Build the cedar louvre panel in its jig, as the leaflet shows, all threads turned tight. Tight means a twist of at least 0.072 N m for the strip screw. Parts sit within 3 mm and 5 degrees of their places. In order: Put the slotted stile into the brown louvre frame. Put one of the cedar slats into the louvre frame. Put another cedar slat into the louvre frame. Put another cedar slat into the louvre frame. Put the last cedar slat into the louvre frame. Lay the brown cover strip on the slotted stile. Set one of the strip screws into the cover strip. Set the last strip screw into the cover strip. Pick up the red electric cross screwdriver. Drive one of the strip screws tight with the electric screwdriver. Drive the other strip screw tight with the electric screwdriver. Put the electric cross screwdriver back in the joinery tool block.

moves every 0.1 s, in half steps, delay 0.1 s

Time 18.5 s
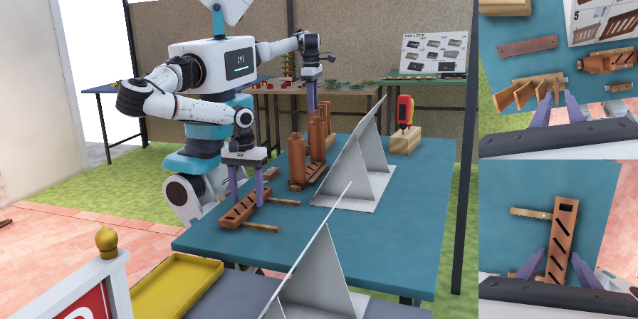C519 R494641560500600500410500544069e428550535 L564602689500600500456500410032e565539764

R500506502
hold
R500500500
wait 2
R500500500500500500460
R500500500500500500460
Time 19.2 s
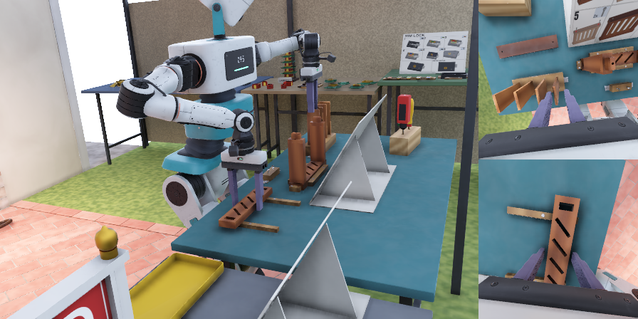C519 R494643560500600500410500544069e428551535 L564602689500600500456500410032e565539764

R500500500500500500460
R500500500500500500460
R500500500500500500490
R500486500500500500490
R500466500500500500490
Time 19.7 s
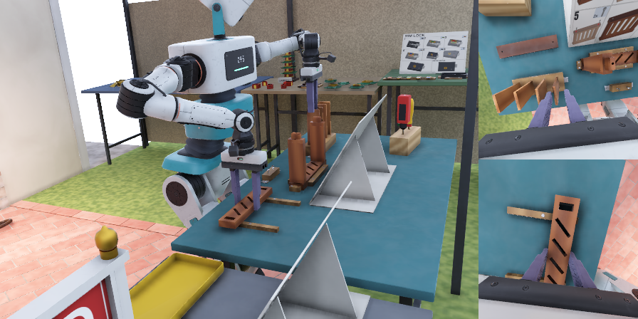C519 R494643560500600500410500544051e428551535 L564602689500600500456500410032e565539764

R502440500
R500416500
R500404500
R500400500
R500398500
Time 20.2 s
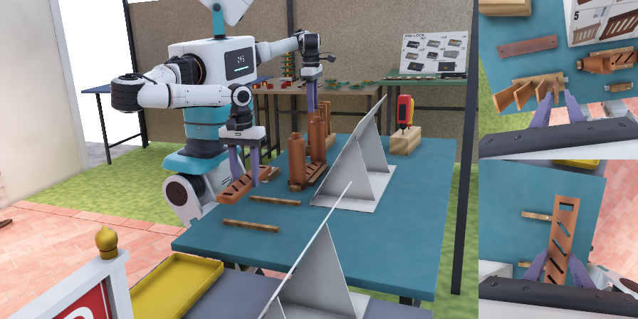C519 R494622560500600500410500544051e424547536 L564602689500600500456500410032e565539764

R502398502
R512404515
R530416536e554468486
R548442554
R559470569
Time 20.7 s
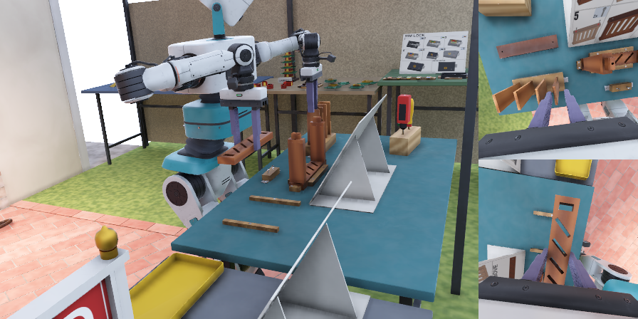C519 R497598564500600500410500544051e429541534 L564602689500600500456500410032e565539764

R566486578
R567492580
R567494580e607470514
R568494578
R568494578
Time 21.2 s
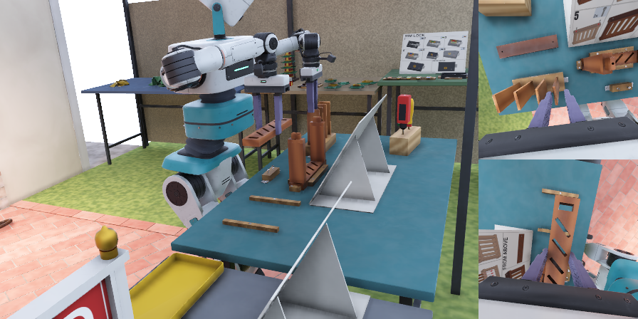C519 R517593587499600499410499544051e460533535 L564602689500600500456500410032e565539764

R567494580
R567494580
R566494578
R566492578
R568492578
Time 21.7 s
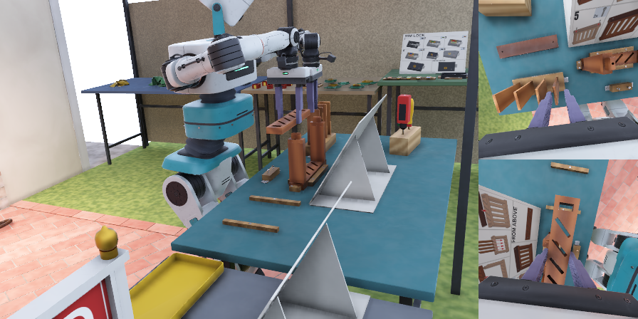C519 R535591609499600500410499544051e488529547 L564602689500600500456500410032e565539764

R564500574e567488566
R561508569
R545518549
R522530523
R506528505
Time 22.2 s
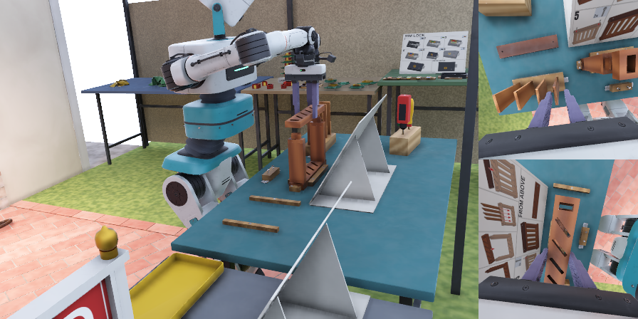C519 R549594627499600500410499544051e506527565 L564602689500600500456500410032e565539764

R500512500500500498500
R500502498
hold
hold
hold
R500500500502500502500
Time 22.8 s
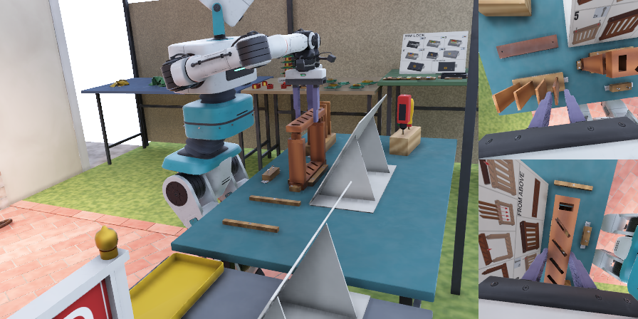C519 R550596627500600500410500544051e507529565 L564602689500600500456500410032e565539764

R500502500504500504500
R500504498503500506500
R502504498501500506500
R502504500502500504500
R500504500502498504500
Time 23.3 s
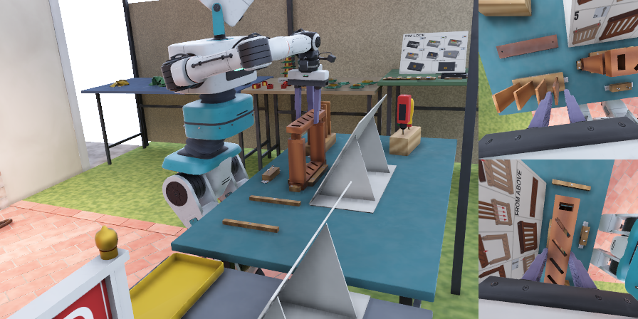C519 R550597627495600502410495544051e507531565 L564602689500600500456500410032e565539764

R500504498
R500506500
R500506500
R500504500
hold
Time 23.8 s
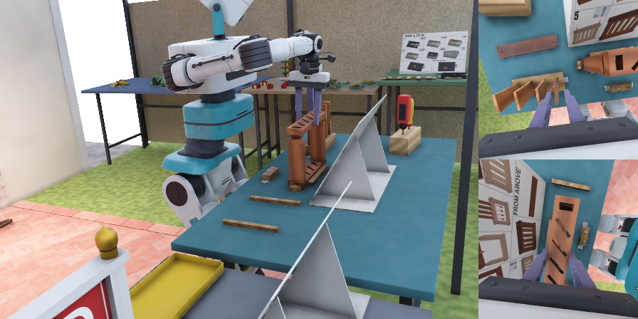C519 R550599626494600502410493543051e508532566 L564602689500600500456500410032e565539764

R500502502
R502502502
hold
R500502502
R498502502
R498502502501502494500
R498504500499502492500
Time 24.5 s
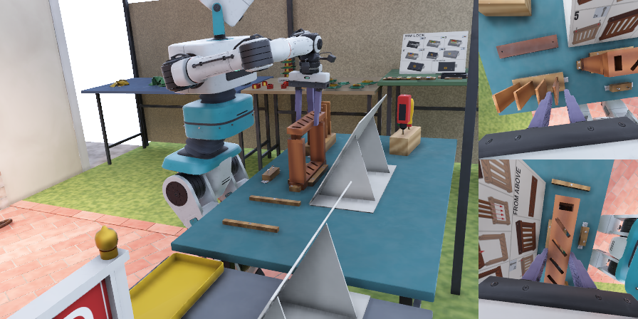C519 R550599627494600501410494544051e508532566 L564602689500600500456500410032e565539764

R500506500499500492500
R502508498499500492500
hold
hold
hold
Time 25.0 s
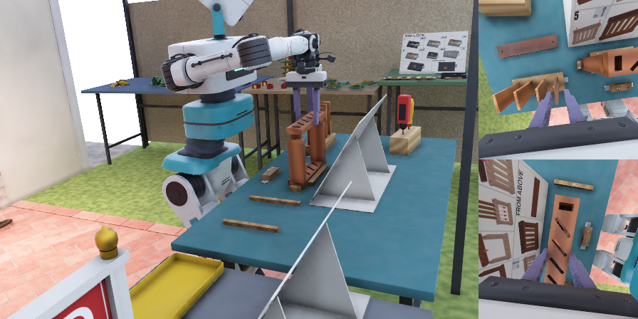C519 R550599627499600499410500544051e507530565 L564602689500600500456500410032e565539764

R500506500502500500500
R498504500504500502500
R498500500506500505500
R500498498506500505500
R500494498504500504500
R500494500504500504500
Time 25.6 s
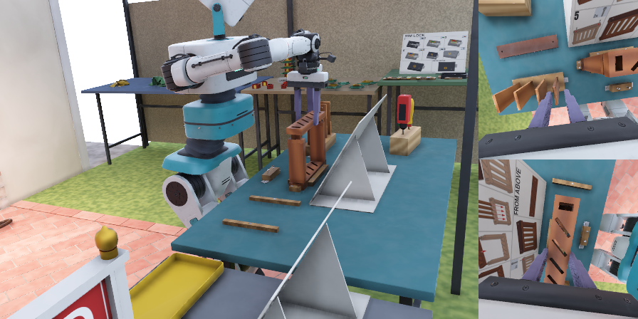C519 R550599627496600502410495544051e507531565 L564602689500600500456500410032e565539764

R500498500
R500504500
R500506500
hold
R500502502
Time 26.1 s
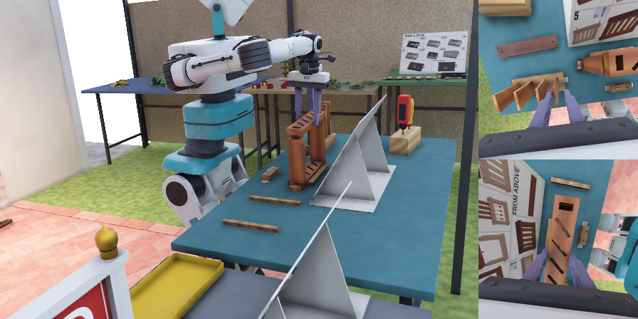C519 R550599627494600504410493544051e507532565 L564602689500600500456500410032e565539764

hold
hold
R502502502
R500500502
R498500500
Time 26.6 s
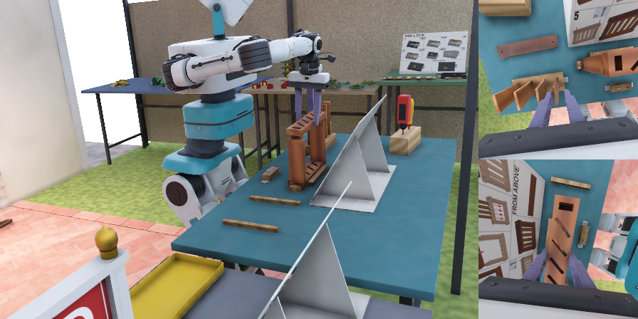C519 R550599627494600504410493544051e508532565 L564602689500600500456500410032e565539764

R498500500496500496500
R498502500495500491500
R500502500497500492500
R502502498498500496500
R502502498498500498500
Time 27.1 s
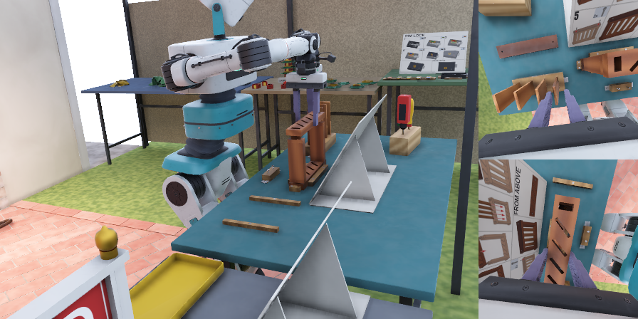C519 R549599627498600501410498544051e507531565 L564602689500600500456500410032e565539764

hold
hold
hold
R500508500
R500516500
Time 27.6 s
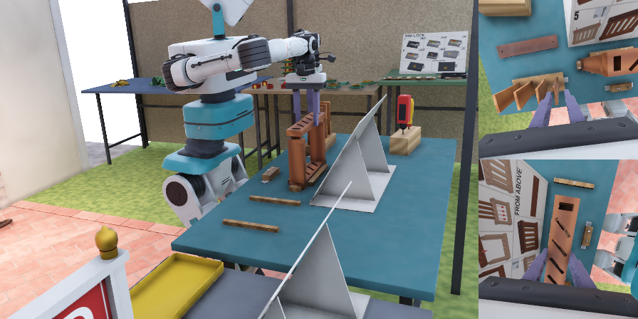C519 R550600627500600501410500544051e507531565 L564602689500600500456500410032e565539764

R500516500
R500512500
R500506500
R500502500
hold
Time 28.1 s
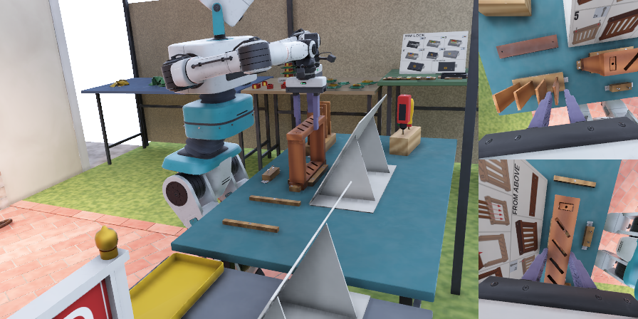C519 R550603627500600501410500544051e507533564 L564602689500600500456500410032e565539764

hold
R500502500500500500514 L500500500500500500468
hold
hold
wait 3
R500488500 L500490500
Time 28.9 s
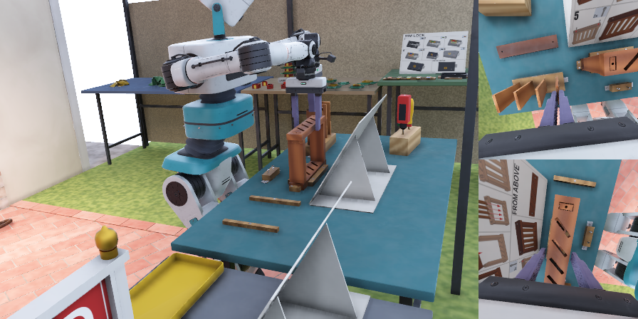C519 R550603627500600501410500544065e507533564 L564602689500600500456500410006e565539764

R500466500 L500470500
R492448485 L500454500
R478444463 L500444500
R465454440 L500432500e501472492
R453474420 L500418500e501466490
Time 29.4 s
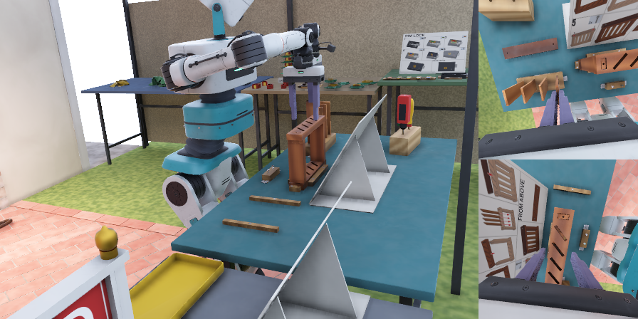C519 R547592621500600501410500544065e504528561 L564591689500600500456500410006e565536763

R448486410 L500408500e502464486
R446490407 L500402500e504462480
R446492409 L498400496e505456476
R446492407 L497400490500504500500
R446490407 L491414469500510500500e507444455
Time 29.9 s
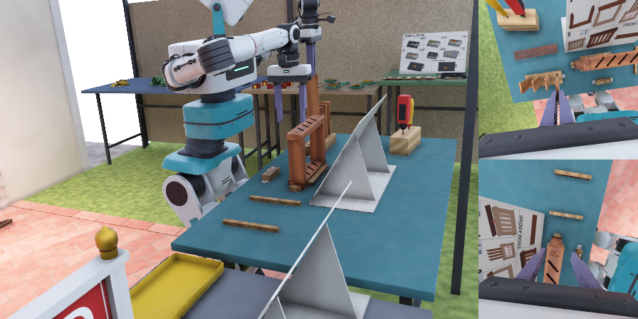C519 R532589596501600501410500544065e482529544 L564564688500600500455500411006e565526759

R446490407 L483436440502518500500e509432437
R446492407 L475462417502524500500e504428426
R444492407 L472482406500526500500e505442420
R448490412 L473494404498528500500e510460415
R449490414 L473498400498528500500
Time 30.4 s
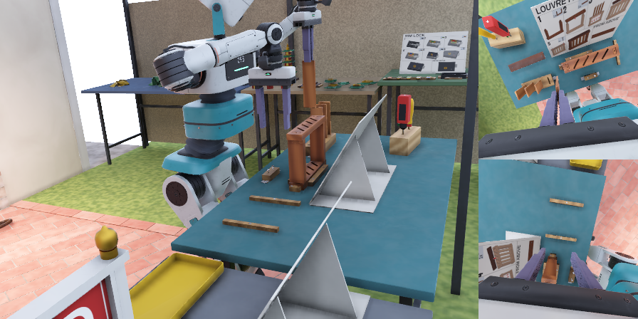C519 R517586570501600501410500544065e455533534 L558551669500600501438501421006e567508741

R458492427 L471498400498528500500
R470496446 L471496400498530500500
R482498468 L473496402498530500500
R493498487 L473498402496528500500
L473498402496528500500
